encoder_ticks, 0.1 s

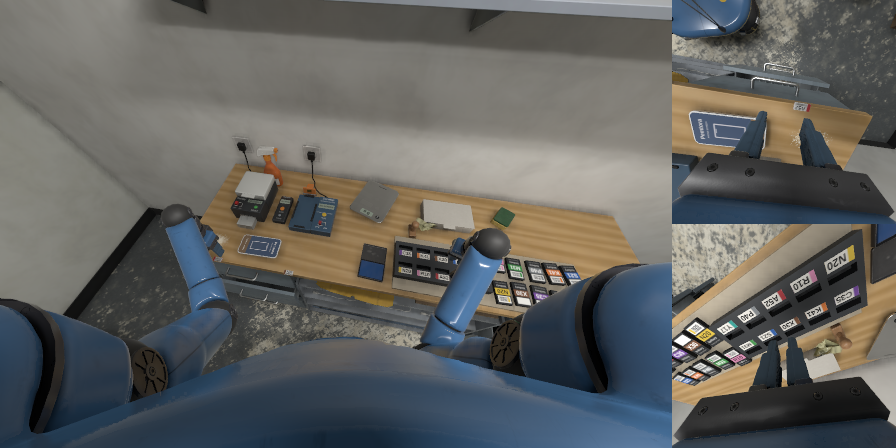R joints 34 -4 127 0 -105 0, 381 -421 183, 25 -16 -96, 56 83 0, 13. L joints 28 18 88 0 -106 -43, 488 429 116, 0 0 -100, 26 97 0, 47. Torso joints 757. Base. Camera 100 -5 869, 54 -3 -84, -6 -100 0
2439,2000,3490,2050,850,2045,13,2363,2249,3054,2047,841,1563,47,757,0,0,2048

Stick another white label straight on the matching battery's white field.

2438,2000,3490,2050,850,2046,13,2368,2268,2982,2047,895,1558,47,757,0,0,2048
